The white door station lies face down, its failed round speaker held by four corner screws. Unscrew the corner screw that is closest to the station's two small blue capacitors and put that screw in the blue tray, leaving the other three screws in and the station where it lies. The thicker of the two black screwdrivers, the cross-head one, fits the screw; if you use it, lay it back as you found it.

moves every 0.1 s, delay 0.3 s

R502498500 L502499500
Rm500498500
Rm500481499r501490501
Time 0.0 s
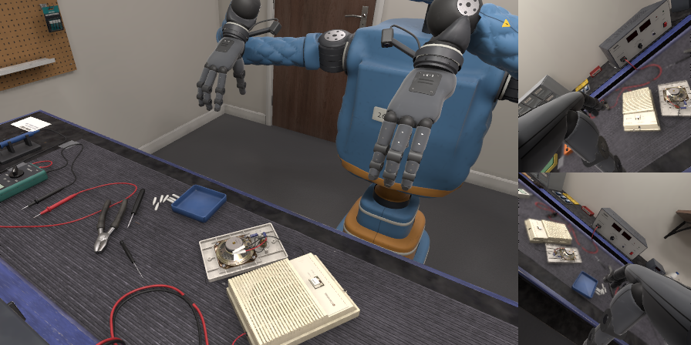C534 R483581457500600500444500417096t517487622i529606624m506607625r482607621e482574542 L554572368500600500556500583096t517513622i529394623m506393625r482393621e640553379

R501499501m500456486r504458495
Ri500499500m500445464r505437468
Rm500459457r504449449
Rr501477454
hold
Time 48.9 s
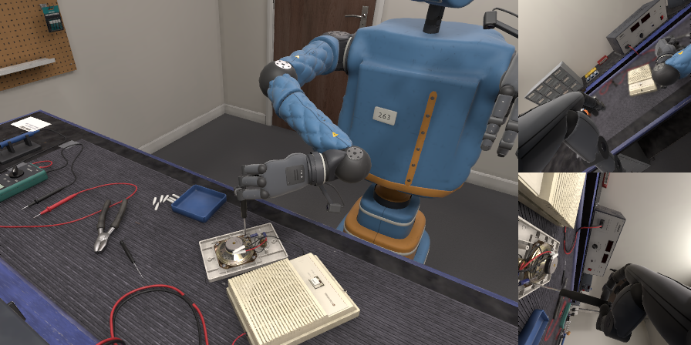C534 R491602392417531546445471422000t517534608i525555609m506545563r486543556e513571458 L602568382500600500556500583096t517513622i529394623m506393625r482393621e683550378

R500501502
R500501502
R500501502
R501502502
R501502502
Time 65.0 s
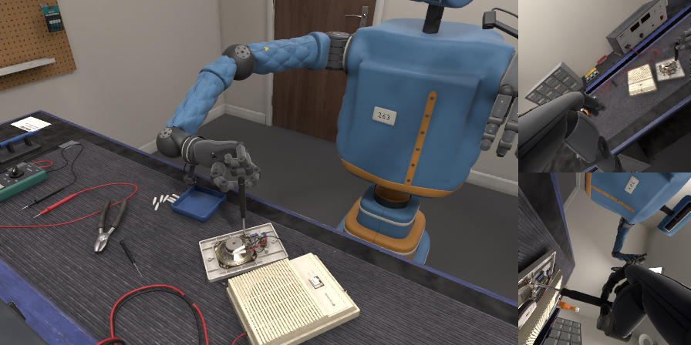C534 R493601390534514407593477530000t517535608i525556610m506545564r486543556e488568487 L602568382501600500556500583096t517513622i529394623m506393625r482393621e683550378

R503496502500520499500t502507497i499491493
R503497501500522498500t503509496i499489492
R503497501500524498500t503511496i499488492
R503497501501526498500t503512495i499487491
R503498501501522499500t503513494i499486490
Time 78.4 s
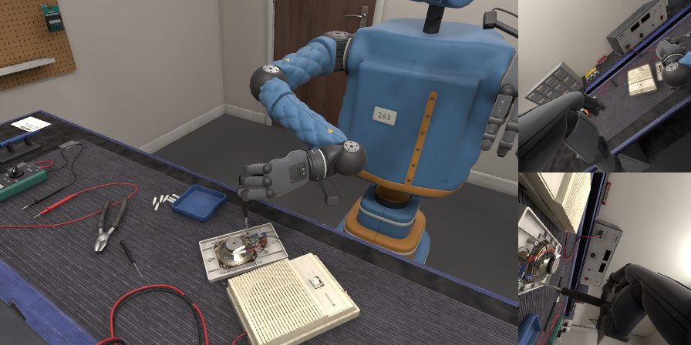C534 R492601392412527538455473415000t517534608i525555609m506545564r486543556e509575461 L602568382501600500556500583096t517513622i529394623m506393625r482393621e683550378

R499499501500500500500
hold
hold
R499497503
R498496504
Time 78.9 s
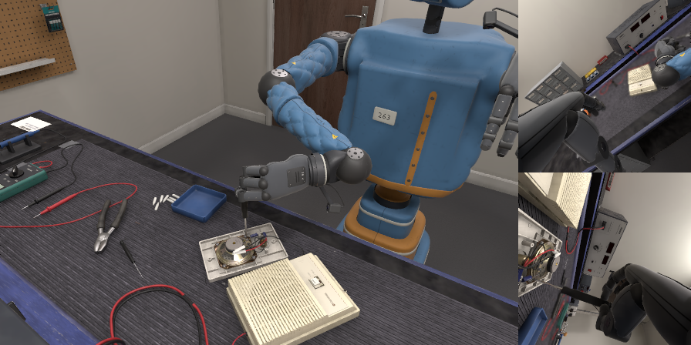C534 R492602392416528547446474420000t518534608i525555609m506545563r486543556e513576458 L602568382500600500556500583096t517513622i529394623m506393625r482393621e683550378

R498497503
hold
hold
R500500501
R499501501
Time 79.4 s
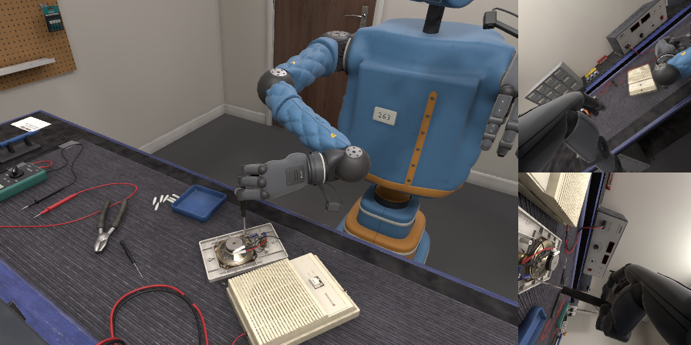C534 R491601393416528547446474420000t518534608i525555609m506545563r486543556e512576459 L602568382500600500556500583096t517513622i529394623m506393625r482393621e683550378

R500501502
R500501502
R500501502
R500501502
R500501502
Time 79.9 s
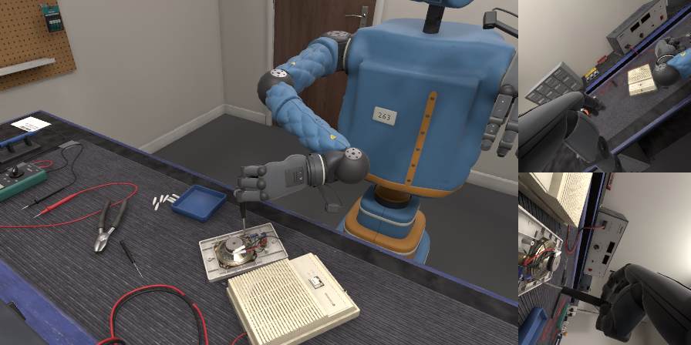C534 R491602392416528547446474420000t518534608i525555609m506545563r486543556e512576459 L602568382500600500556500583096t517513622i529394623m506393625r482393621e683550378

R500502502
R500502502t502508496i500492494m500500501
R500502502t502509496i499490494e502499498
R500502502t502511495i499489493
Rt503512495i499488492
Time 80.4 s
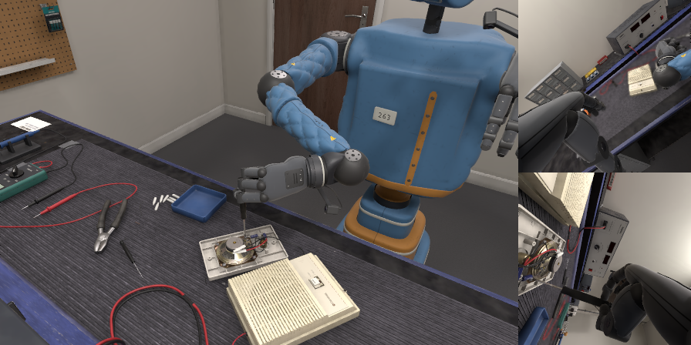C534 R491603393416528547446474420000t518534608i525555609m506545563r486543556e512577459 L602568382500600500556500583096t517513622i529394623m506393625r482393621e683550378

Rt503513494i499487491
Ri499486490
hold
R501501502500497500500
R501501502500494500500
R500501502500492501500
R500501502500489501500
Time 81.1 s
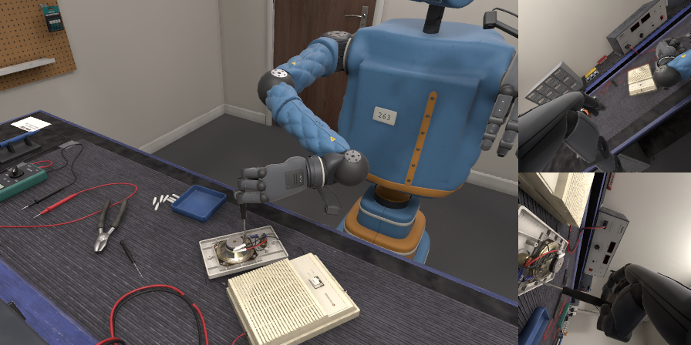C534 R491603393416528547446473420000t517534608i525555609m506545564r486543556e512576459 L602568382500600500556500583096t517513622i529394623m506393625r482393621e683550378

R500501502500486501500
R500501502500483501500
R500501503500482501500
R500501503500482501500
R500501502500482501500e481493522
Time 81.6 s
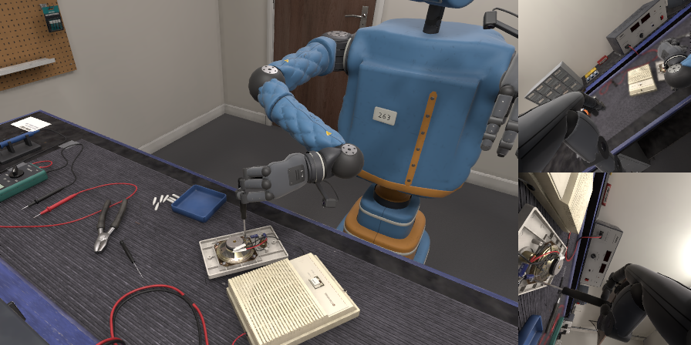C534 R491603392409527531462472412000t517534608i525555609m506545564r486543556e506575464 L602568382500600500556500583096t517513622i529394623m506393625r482393621e683550378

R500501502499482502500
R500501502499482502500
R500501502500482501500
R500501503500482501500
R500501503500481501500e485494526
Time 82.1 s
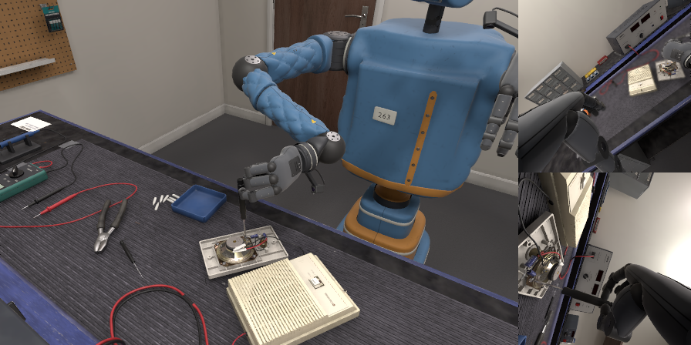C534 R491603392403524499494470405000t517535607i525555609m506545564r486543556e495572476 L602568382500600500556500583096t517513622i529394623m506393625r482393621e683550378

R500501502500481501500
R500501502500482502500
R500501502500482502500
R500501502500481501500e490498527
R500501502499481501500
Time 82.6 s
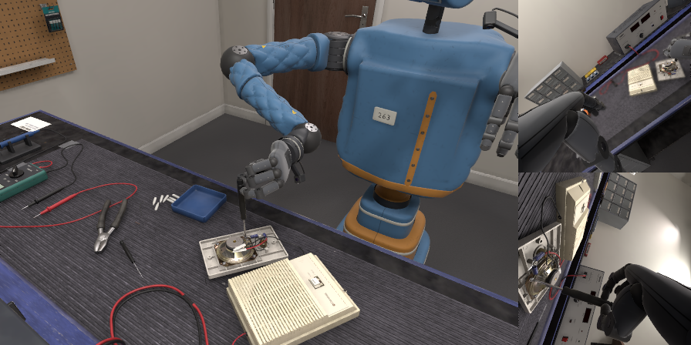C534 R491603391408521467526470408000t517535607i525556610m506545564r486543556e487570490 L602568383500600500556500583096t517513622i529394623m506393625r482393621e683551378

R500501502499481501500
R500501502500481501500
R500501502500481502500e495502521
R500500502500482502500
R500500502500482501500
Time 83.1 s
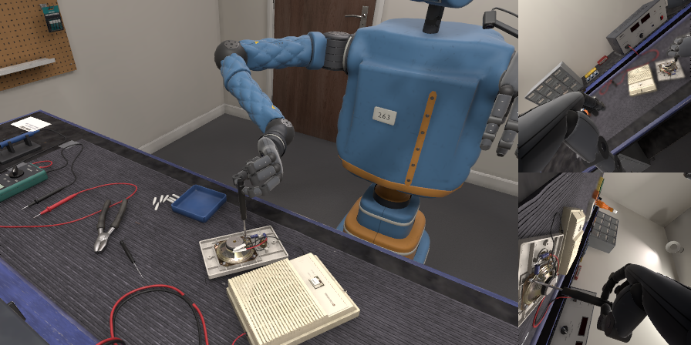C534 R491603390424518438556470423000t517535607i525556610m506545564r486543556e482569504 L602568383500600500556500583096t517513622i529394623m506393625r482393621e683550378

R500501502500483501500
R499501502500486501500
R499501502500488501500
R499501501500488502500e500502501
R500501501500488502500
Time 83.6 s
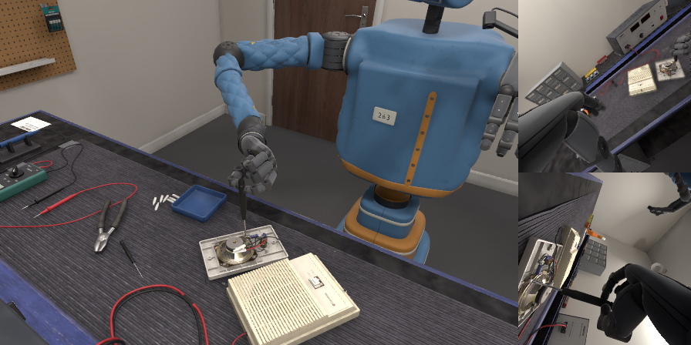C534 R492603390448516416579471445000t517535607i525556610m506545564r486543556e480574514 L602568383500600500556500583096t517513622i529394623m506393625r482393621e683551378

R501501501500487501500
R501501501500485501500
R500501501500483502500
R500501501501481502500
R500501501501481502500
